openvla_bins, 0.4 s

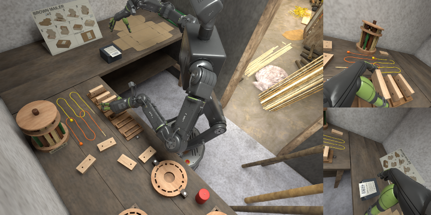R -262 -497 1316, -9 63 77, -100 -4 -9, 96, tips 15 -12 123, 21 106 124, 4 106 125, -13 107 122, -28 104 102. L -299 -36 1183, -62 -19 76, 74 -48 47, 89, tips 15 6 125, 23 -100 126, 6 -95 126, -10 -43 56, -22 -42 51. Base. Camera 1001, 9 -63 -77

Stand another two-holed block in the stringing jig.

128 128 128 128 128 128 255 128 128 128 128 128 128 128 128 128 128 128 128 128 128 128 127 130 133 128 128 128 198 128 128 128 128 128 128 128 128 128 128 128 128 128 128 128 128 128 128
